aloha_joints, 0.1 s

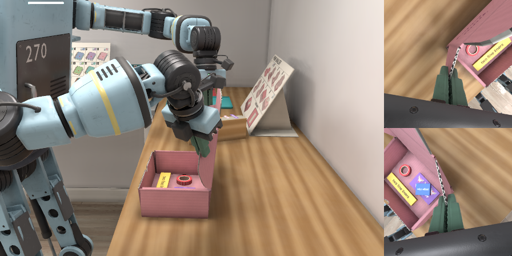R joints 58 34 -42 86 73 -83 -28, 538 -186 191, 17 47 -86, 89 -45 -7, 2. L joints 89 31 -89 89 85 -76 8, 502 118 191, 6 -18 -98, -75 -65 7, 2. Torso joints 518. Base. Camera 652 -952 494, -17 94 -31, 98 18 1
[1.550, 0.543, -1.549, 1.548, 1.492, -1.332, 0.148, 0.02, 1.004, 0.599, -0.728, 1.505, 1.273, -1.452, -0.488, 0.02, 0.518, 0.000, 0.000, 0.000]

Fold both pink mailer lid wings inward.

[1.554, 0.530, -1.556, 1.592, 1.439, -1.346, 0.414, 0.00, 0.958, 0.619, -0.733, 1.648, 1.145, -1.421, -0.198, 0.00, 0.518, 0.000, 0.000, 0.000]
